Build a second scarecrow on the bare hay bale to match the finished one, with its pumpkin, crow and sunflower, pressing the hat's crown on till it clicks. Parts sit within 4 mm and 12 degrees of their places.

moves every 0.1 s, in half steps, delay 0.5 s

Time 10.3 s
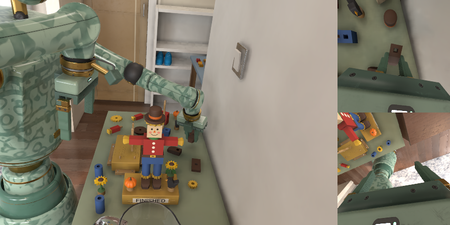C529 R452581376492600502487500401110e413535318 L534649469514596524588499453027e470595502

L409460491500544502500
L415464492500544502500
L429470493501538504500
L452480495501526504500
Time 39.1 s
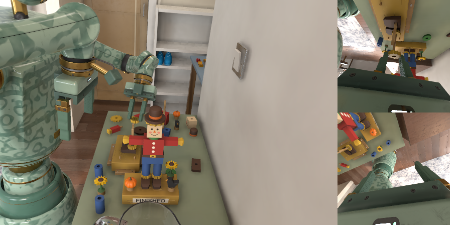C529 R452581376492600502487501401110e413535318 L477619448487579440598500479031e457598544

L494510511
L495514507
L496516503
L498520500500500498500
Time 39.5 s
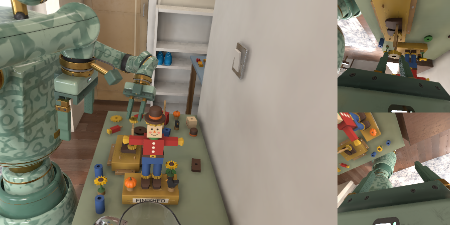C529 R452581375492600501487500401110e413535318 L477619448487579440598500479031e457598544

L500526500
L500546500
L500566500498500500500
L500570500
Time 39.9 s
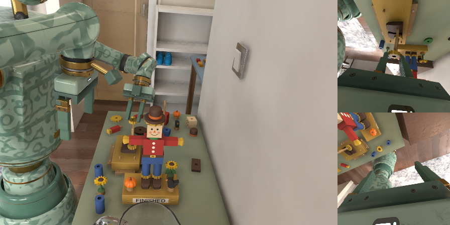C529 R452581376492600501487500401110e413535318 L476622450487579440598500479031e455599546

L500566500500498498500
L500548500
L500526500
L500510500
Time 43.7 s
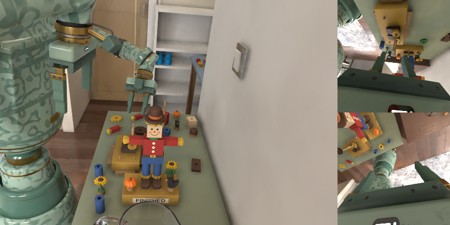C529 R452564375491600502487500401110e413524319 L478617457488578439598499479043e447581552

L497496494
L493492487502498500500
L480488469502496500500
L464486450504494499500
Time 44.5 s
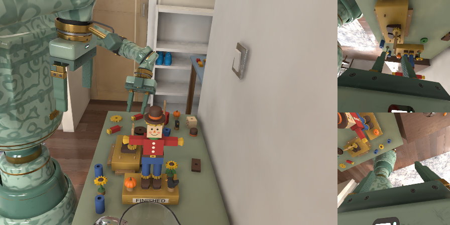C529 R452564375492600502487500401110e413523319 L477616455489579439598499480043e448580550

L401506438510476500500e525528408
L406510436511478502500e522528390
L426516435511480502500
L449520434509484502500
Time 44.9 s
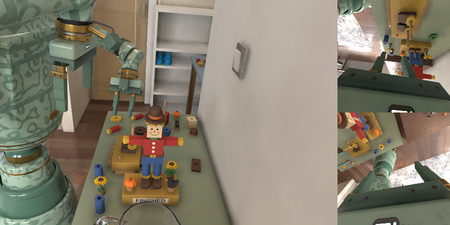C529 R452564375492600501487500401110e413523319 L462614441495582444600499491043e453582540

L475526433507488503500
L501532433504490501500
L529540427502492502500
L552548421
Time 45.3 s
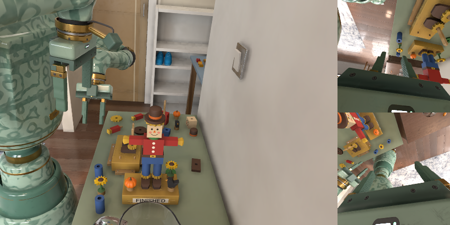C529 R452564375492600501487500401110e413523319 L443616428504586449600499506043e457587524

L570554417
L578558418
L573558425
L561554437
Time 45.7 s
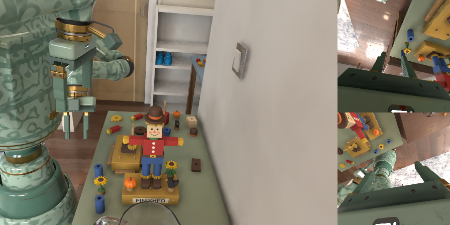C529 R452564375492600501487500401110e413523319 L437622413508589455599499516043e458590503

L539542458
L520530476
L510516490
hold
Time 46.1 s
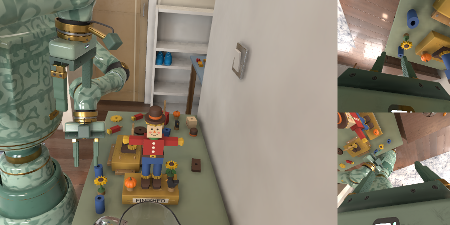C529 R452564375492600501487500401110e413523319 L452635393507590456598500518043e453592487

hold
hold
L505506495500500498500
L510514488500498498500
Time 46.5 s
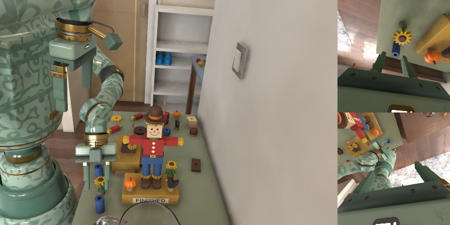C529 R452564375492600501487500401110e413523319 L459644385507590456598501518043e451593481

L507522484
L505528485
L502524487
L501516494500500498477
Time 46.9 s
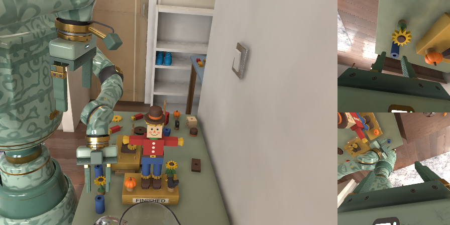C529 R452564375492600502487500401110e413523319 L460644385508589456598500518043e450593481

L499506496
hold
hold
L500498502
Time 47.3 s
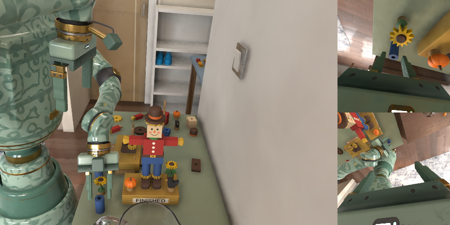C529 R452564375492600502487500401110e413523319 L461649382509589456598500518043e448594477

L500484502500500500495
L498466500
L492442501
L485422505500498502500
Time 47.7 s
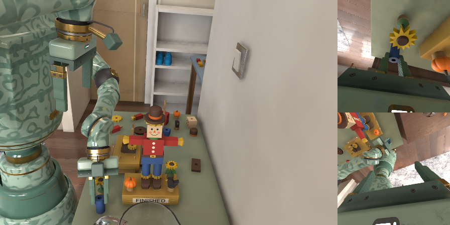C529 R452564375492600502487500401110e413523319 L461651380509589455598499518024e447594476

L476404511500494502500
L471396520500492500500
L480404534500492500500
L491418549500494500500
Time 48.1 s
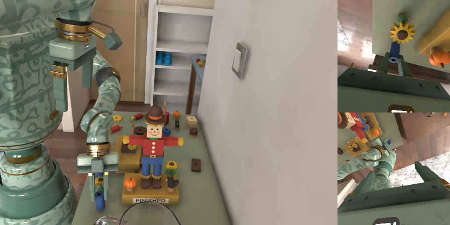C529 R452564375492600502487501401110e413523319 L461644381509589455598499518024e449592477

L506434566500494502500
L520450582502492502500
L535464599502492502500
L546476615500492502500
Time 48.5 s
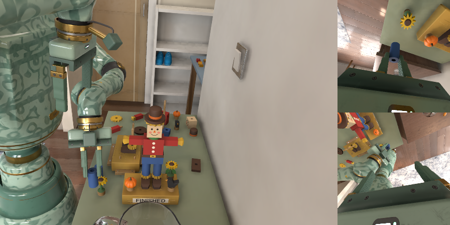C529 R452564375492600502487501401110e413523319 L456625384511589455597499523024e453588479

L552484622
L554490622
L550498611502500500500
L540508594
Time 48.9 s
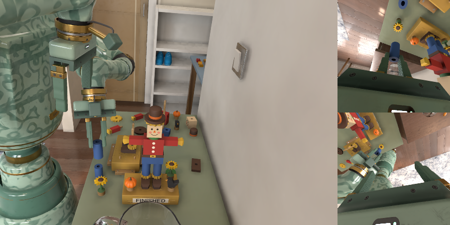C529 R452564375492600502487501401110e413523319 L459612399514589456596499528024e460583489

L526516564
L515518536e482514532
L509510515
hold
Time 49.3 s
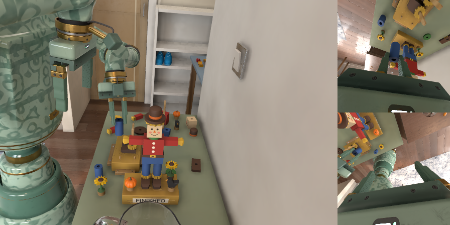C529 R452564375492600502487501401110e413523319 L472609428515589456595500531024e462580521

L500500500
hold
L498500502
L502500510
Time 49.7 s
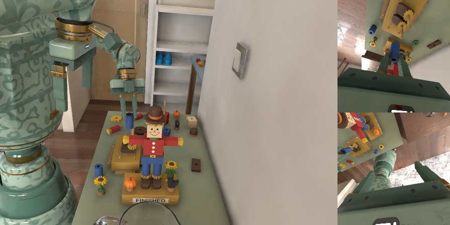C529 R452564375492600502487501401110e413523319 L475612437514589456595500530024e459581530

L506502519
L508506521
L505510515
L501514508500500502500
L500514502
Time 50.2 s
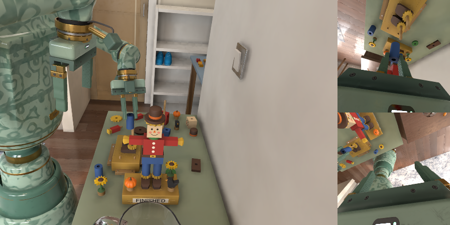C529 R452564375492600502487500401110e413523319 L476612438515589457595499531024e458581530

L500518500
L498526500
L498542500
L500558500
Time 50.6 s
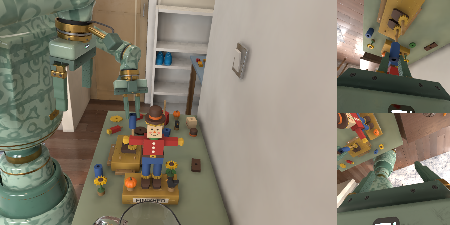C529 R452564375492600502487500401110e413523319 L477614441514589456595500531024e457582534

L500560500
L498554500
L498538500
L500520500
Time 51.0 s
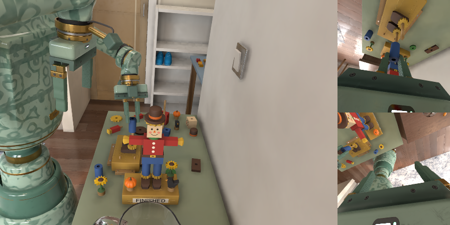C529 R452564375492600502487500401110e413523319 L477619442514589457595500531024e455584534

L500508500
hold
hold
hold
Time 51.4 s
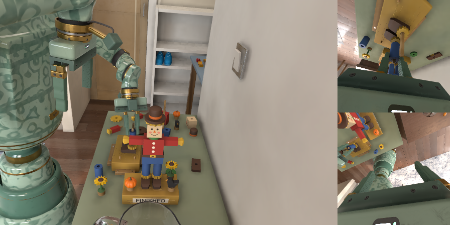C529 R452564375492600502487500401110e413523319 L477632442513589457595500530024e450591534

L498498500500500500513
hold
hold
hold
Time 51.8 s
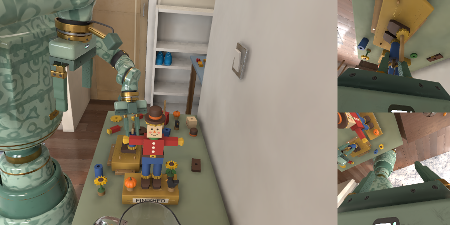C529 R452564375492600502487500401110e413523319 L477634442514589457595500531024e450592534

L500498502
L499488506
L494474511
L491460516
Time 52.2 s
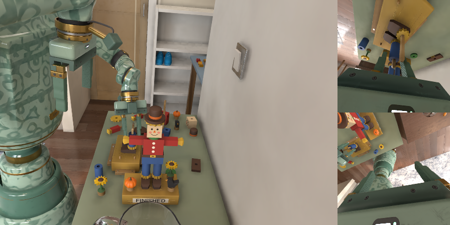C529 R452564375492600502487500401110e413523319 L477633442514589457595500531037e450592534

L487450517
L483458505502500502500
L477472488506502501500
L467486466511504502500
L460496449515506505505
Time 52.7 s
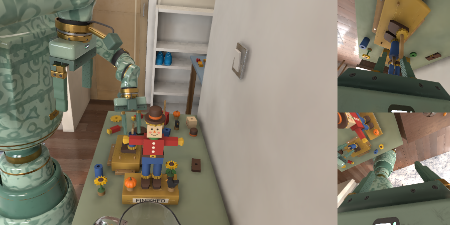C529 R452564375492600502487500401110e413523319 L476630443514589457595500531037e450590535

L450502432522508506500
L442506421528510507504e540482376
L440512420530510507500e529480364
L443522423530510507500e516478369
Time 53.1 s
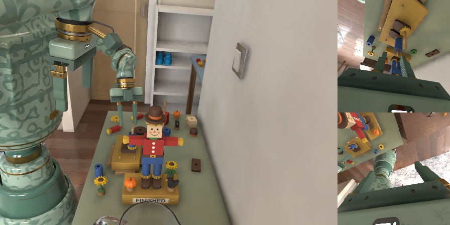C529 R452564375492600501487500401110e413523319 L472622443513590459595500530037e453586536

L457530443525508505500e501488396
L473534464519506504500
L486530482511504502500
L495522493504502501500
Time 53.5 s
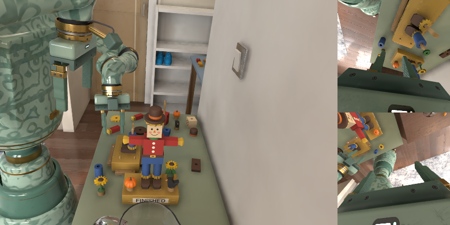C529 R452564375492600501487500401110e413523319 L461623427506597475597500524045e461583515

L498520500502502502500
L498522500504502501500
L500540498506502501500
L500556498508504500500
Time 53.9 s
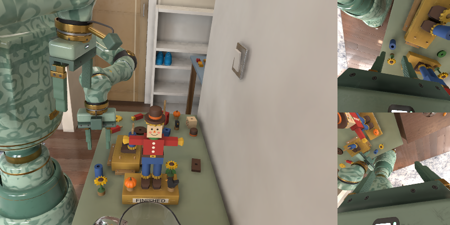C529 R452564375492600501487500401110e413523319 L453630416501600493598500518045e462580492

L500552500
L500536500502500500500
L498518500502500500500
hold
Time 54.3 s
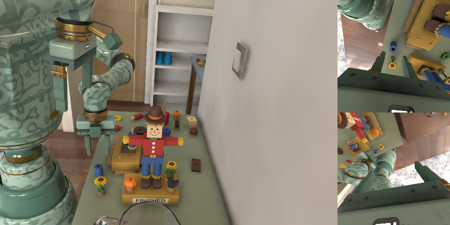C529 R452564375492600501487500401110e413523319 L452635415500600496599500517045e461582489

L500500500
hold
hold
L498508500498500500500
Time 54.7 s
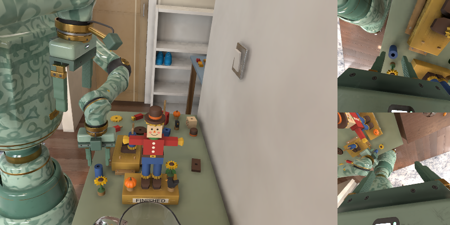C529 R452564375492600502487500401110e413523319 L452645415500600500599500515045e457587487

L496516499
L498522498
L500524500
L500520500
L500514500500500500475
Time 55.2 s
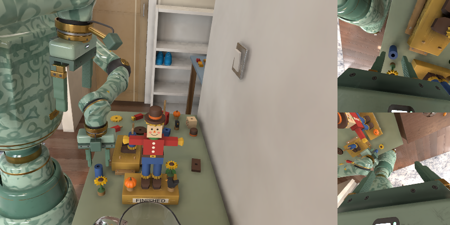C529 R452564375492600502487500401110e413523319 L452646415500600500599500515045e457587487

L498506500
hold
L500500500
L500498500
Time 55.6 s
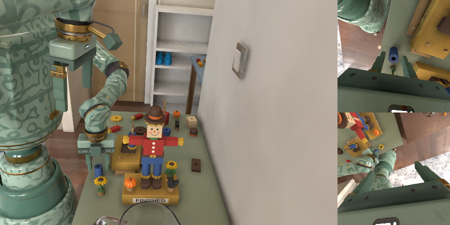C529 R452564375492600502487500401110e413523319 L452651415500600500599500515045e455590487

L500486500500500498493
L500470502500500500504
L503450507
L509434515500502500500e523470516
L518424529500504500500
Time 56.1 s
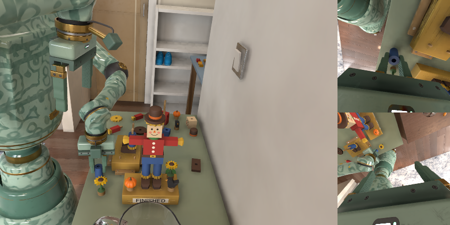C529 R452564375492600502487500401110e413523319 L452652415500600500599500515026e454591487

L529416543500504500500
L539412558502506500500
L545410567502510502500
L546424571502510502500
